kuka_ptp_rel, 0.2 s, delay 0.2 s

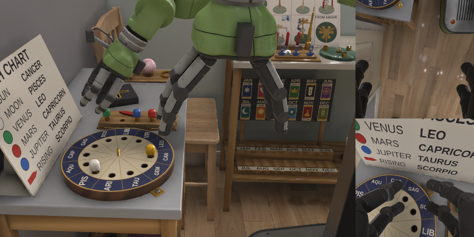R joints -19 -2 52 37 151 61 -84, 654 -42 128, 59 3 -80, 3 -100 -1, 33, tips 18 -24 147, 18 25 147, -18 24 146, -18 -24 147. L joints 20 -24 77 62 122 151 99, 453 312 255, 6 -6 -100, -100 2 -6, 126, tips 18 74 147, 18 -74 147, -18 -74 147, -18 74 147. Torso joints 825. Camera 563 709 474, -12 -87 -47, -99 13 0

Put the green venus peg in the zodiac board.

R: PTP_REL {A1 3.42, A2 -0.75, A3 -1.23, A4 0.55, A5 -0.52, A6 -1.41, A7 1.73}
R: GRIP(33.5)
L: PTP_REL {A1 0.01, A2 0.07, A3 0.04, A4 -0.11, A5 -0.03, A6 0.03, A7 -0.04}
